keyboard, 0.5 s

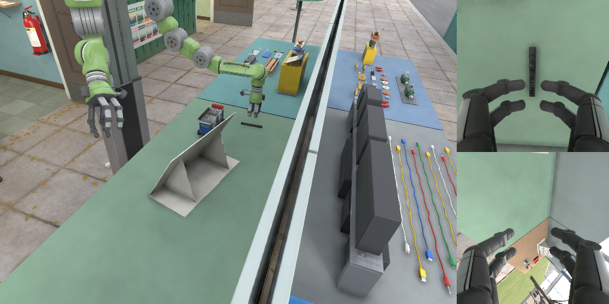R -348 489 726, 29 67 -69, 69 -64 -33, 59, tips 19 -38 147, 18 38 147, -18 37 146, -18 -38 146. L 182 807 1402, 0 100 0, 28 0 96, 21, tips 18 19 130, 18 -19 130, -18 -19 131, -18 19 130. Base. Camera 880, 3 61 79, 100 -5 0

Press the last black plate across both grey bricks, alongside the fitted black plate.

L> f55 s1 q1
